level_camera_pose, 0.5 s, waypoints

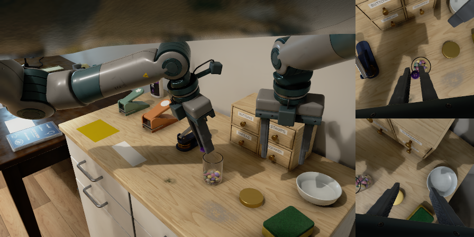R 240 413 567, 10 98 15, 92 -3 -40, 73. L 61 423 630, 29 94 15, 46 0 -89, 20. Camera 1371, -1 48 88, 100 3 0
R560603392510598515592497460073 L515606407529594515546500411020

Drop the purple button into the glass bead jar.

L520609406530594515546500411000
